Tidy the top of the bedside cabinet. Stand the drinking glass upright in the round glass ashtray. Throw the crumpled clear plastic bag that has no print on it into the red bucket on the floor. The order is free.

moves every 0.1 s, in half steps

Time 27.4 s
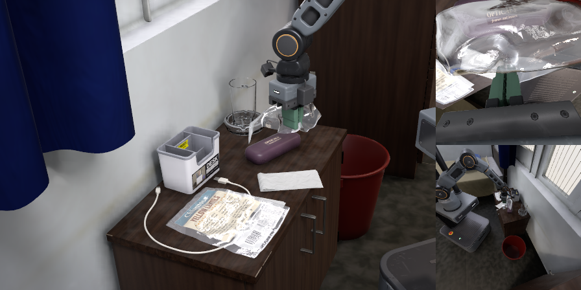C528 R532640528500600500578500562002e584528502

R500494500
hold
hold
hold
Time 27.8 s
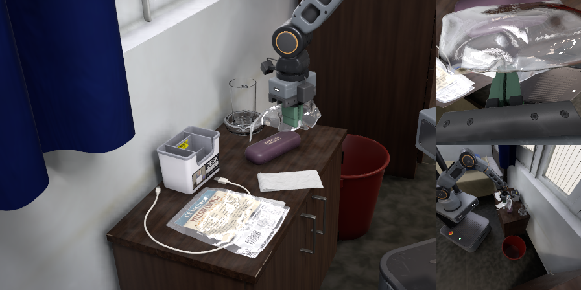C528 R532639528500600500578500562002e584528502

hold
hold
hold
hold
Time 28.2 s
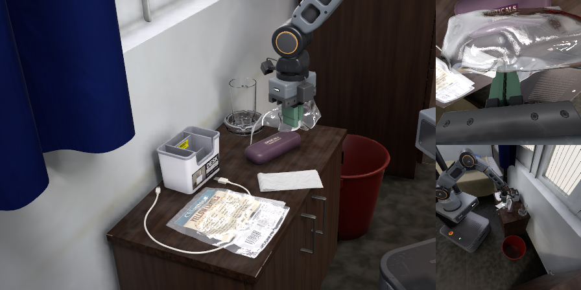C528 R532639528500600500578500562002e584528502

hold
hold
R511502514
R524504533501502501500
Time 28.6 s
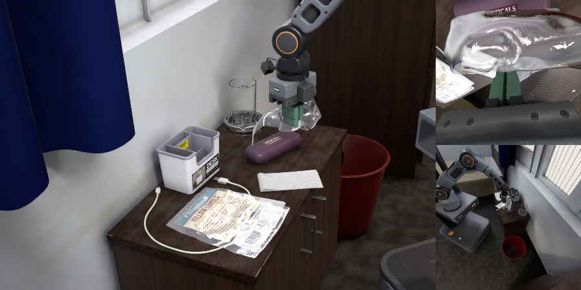C528 R533640529500600500578500562002e585528503

R539506560501504504500
R552508581503506506500
R562512591504506504500
R563512592506506503500
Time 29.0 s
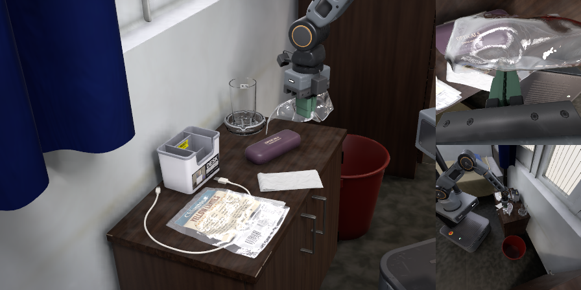C528 R543641544497600502580502559002e590528511

R564512597506506503500
R564510597506506503500
R564510597506506503500
R563512595506508503500
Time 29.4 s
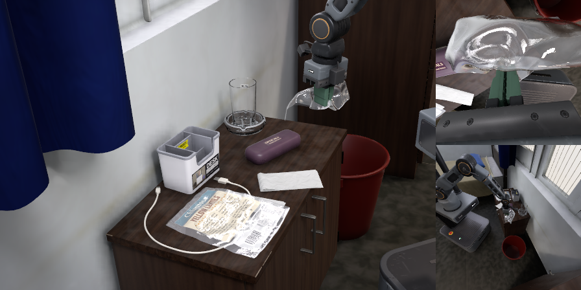C528 R556644565495600505583501556002e597530522

R564512597507508504500
R565514594507506501500
R565524594507506501500
R562534591507506501500
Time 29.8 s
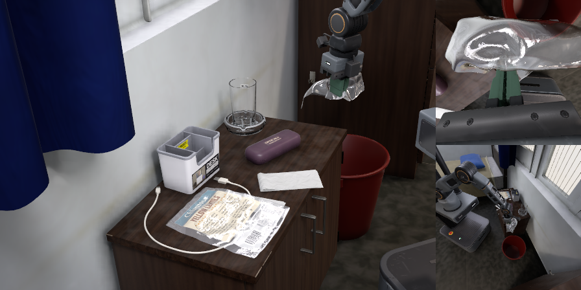C528 R570647585493599510586501552002e605536532

R556548585507506501500
R552564578508506500500
R543582564507508501500
R535592553507508501500
